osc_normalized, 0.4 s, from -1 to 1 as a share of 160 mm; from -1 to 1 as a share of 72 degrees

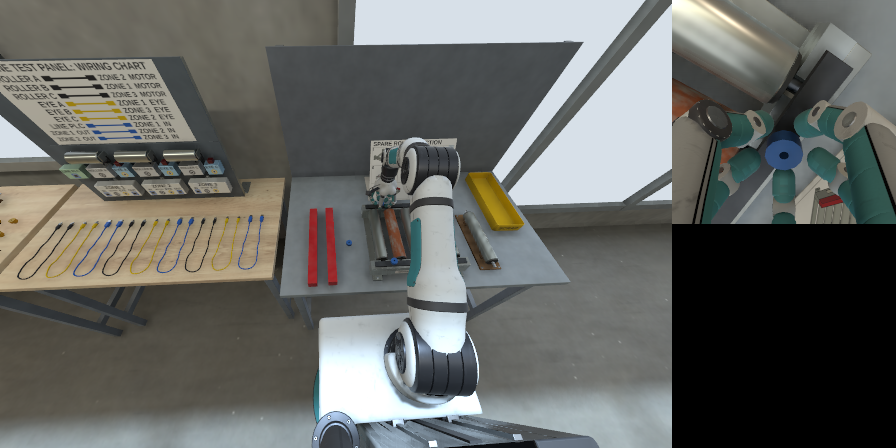R 718 -72 102, 0 0 -100, 93 -38 0, 36, tips 0 -26 147, 25 -8 147, 16 21 146, -15 21 146, -25 -8 146. Base. Camera 18 182 886, 60 -3 -80, -6 -100 0

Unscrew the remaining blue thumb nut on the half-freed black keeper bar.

[-0.001, 0.004, -0.001, -0.003, 0.003, -0.638, 0.54, 0.000, 0.000, 0.000, 0.000, 0.000, 0.000, 0.000, 0.000, 0.000, 0.000, 0.000, 0.000, 0.000, 0.000, 0.000, 0.000, 0.000, 0.000]
